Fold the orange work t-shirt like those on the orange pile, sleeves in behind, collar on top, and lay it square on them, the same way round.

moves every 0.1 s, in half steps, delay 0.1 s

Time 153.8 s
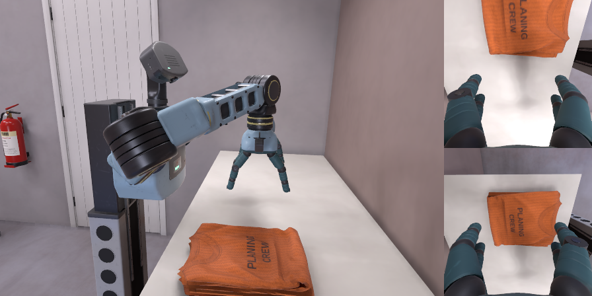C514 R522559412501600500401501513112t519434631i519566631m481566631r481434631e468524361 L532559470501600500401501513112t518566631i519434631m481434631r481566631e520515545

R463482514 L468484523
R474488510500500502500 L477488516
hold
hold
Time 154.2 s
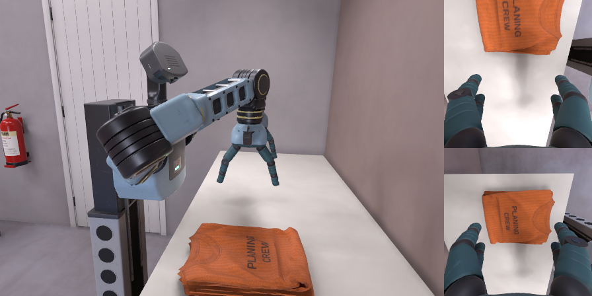C514 R518556413501600500401501513112t519434631i519566631m481566631r481434631e466524361 L528557472500600499401500513112t518566631i519434631m481434631r481566631e519514548

hold
hold
hold
hold
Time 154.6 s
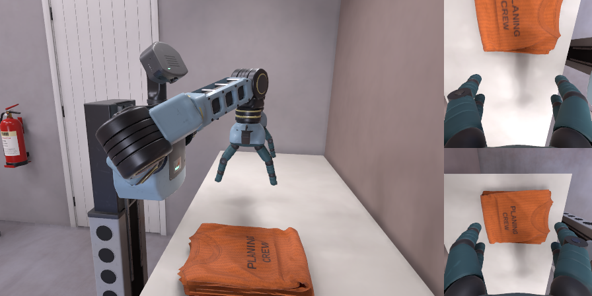C514 R517556414500600500401500513112t519434631i519566631m481566631r481434631e466524361 L527556473500600500401500513112t518566631i519434631m481434631r481566631e519514548

hold
hold
hold
hold
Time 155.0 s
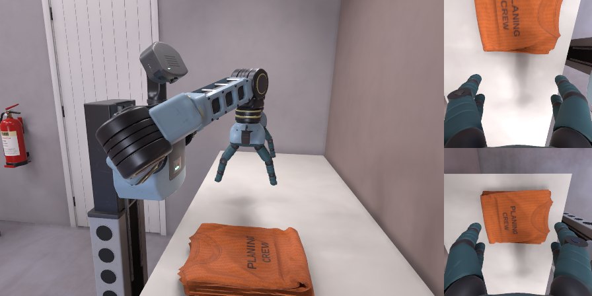C514 R517556414500600500401500513112t519434631i519566631m481566631r481434631e466524361 L527556473500600500401500513112t518566631i519434631m481434631r481566631e519514548

done
